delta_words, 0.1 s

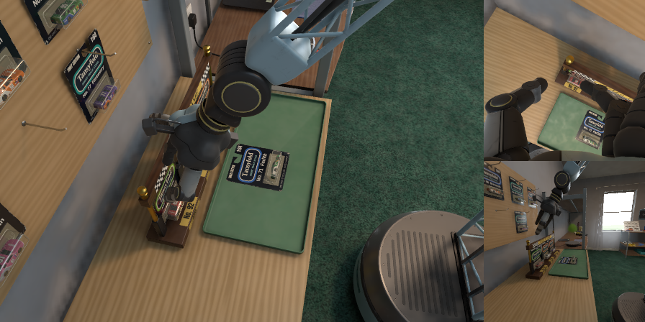R -149 603 391, -52 85 -3, -17 -7 98, 57, tips 0 -42 176, 30 122 159, 0 39 178, -30 123 159. Base. Camera 1700, -2 82 57, 100 2 0

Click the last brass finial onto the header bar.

R right 26 up 17 near 2 tipaway 0 open 14t500494500i500502499m500507500r500502498
